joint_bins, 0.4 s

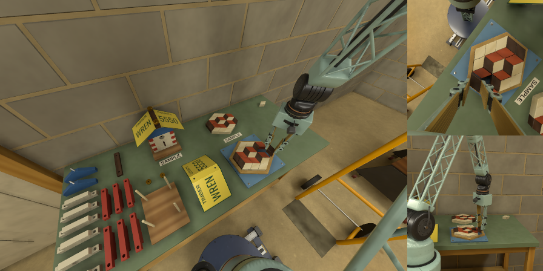R joints -16 27 128 0 25 16, 585 160 86, 0 0 -100, 0 100 0, 33. Torso joints 47. Base. Camera 45 251 671, 54 34 -77, 53 -85 0

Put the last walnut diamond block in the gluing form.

127 134 129 128 121 127 37 128 128 128 128
